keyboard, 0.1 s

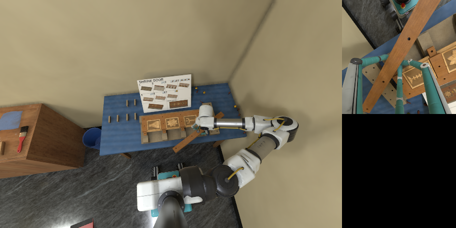R 202 1060 376, 1 100 0, -60 1 80, 24, tips 0 -41 199, 4 5 199, -4 5 199. Base. Camera 1156, 0 90 43, 100 1 0

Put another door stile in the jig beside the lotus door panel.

> a23 s2 e4 z5
